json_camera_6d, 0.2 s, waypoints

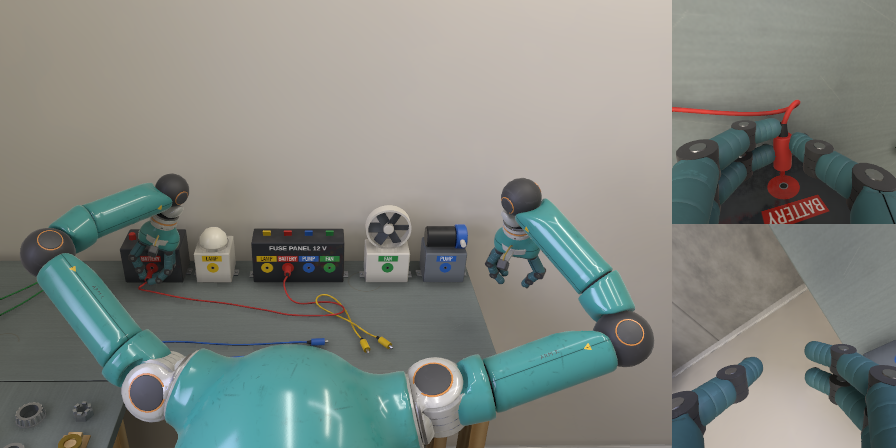R 376 114 1342, 14 70 70, -86 -27 44, 32, tips 0 -25 145, 12 24 147, -12 24 146. L -436 120 1480, -35 82 45, -94 -31 -16, 7, tips 0 12 145, 12 -10 146, -12 -13 146. Base. Camera 905, 1 -86 -50
{"right": {"position": [0.376, 0.114, 1.342], "rotation": [-0.498, 0.665, -0.557, -0.856, -0.272, 0.440], "gripper": 0.032, "thumb": [0.000, -0.025, 0.145], "index": [0.012, 0.024, 0.147], "middle": [-0.012, 0.024, 0.146]}, "left": {"position": [-0.436, 0.120, 1.480], "rotation": [-0.012, 0.474, -0.881, -0.937, -0.314, -0.156], "gripper": 0.007, "thumb": [0.000, 0.012, 0.145], "index": [0.012, -0.010, 0.146], "middle": [-0.012, -0.013, 0.146]}, "base": [0.000, 0.000, 0.000]}

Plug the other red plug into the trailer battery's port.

{"right": {"position": [0.376, 0.114, 1.342], "rotation": [-0.498, 0.665, -0.557, -0.856, -0.272, 0.439], "gripper": 0.032, "thumb": [0.000, -0.026, 0.146], "index": [0.012, 0.025, 0.147], "middle": [-0.012, 0.024, 0.146]}, "left": {"position": [-0.437, 0.114, 1.488], "rotation": [-0.004, 0.474, -0.881, -0.936, -0.312, -0.164], "gripper": 0.000, "thumb": [0.000, -0.006, 0.136], "index": [0.012, 0.002, 0.140], "middle": [-0.012, 0.001, 0.140]}, "base": [0.000, 0.000, 0.000]}
